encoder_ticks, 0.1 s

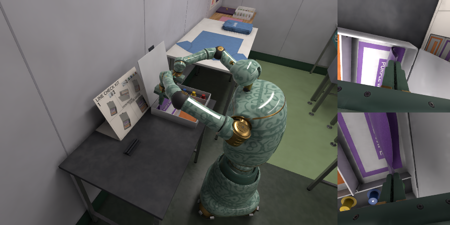R joints 128 31 -117 85 -101 84 -66, 628 -195 896, 16 0 -99, 99 1 16, 2. L joints 123 4 -113 66 134 -90 -6, 629 18 896, 14 2 -99, 99 0 14, 2. Torso joints 187. Base. Camera 175 998 1765, 28 -70 -66, -91 -42 6
3504,2405,712,3016,901,3007,1296,2,3450,2093,768,2798,3575,1028,1983,2,187,0,0,2048

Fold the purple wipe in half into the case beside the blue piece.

3494,2425,691,3078,903,2982,1341,3,3437,2112,757,2869,3563,1053,2018,3,187,0,0,2048
